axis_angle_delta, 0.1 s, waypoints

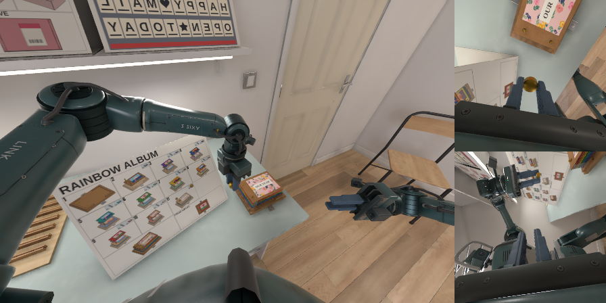R 359 -261 196, -11 99 2, 1 2 -100, 16. L 443 10 152, -2 1 -100, -78 -62 1, 24. Base. Head 4 39. Camera 115 6 556, 78 5 -63, 7 -100 0

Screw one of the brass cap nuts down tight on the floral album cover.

right position: 0.0 0.0 0.0
left position: 0.7 -0.6 -0.6; rotation: 0.04 0.00 1.00 13.7; gripper: 1.6
base: 0.0 0.0 0.0
head: 0.0 -0.1
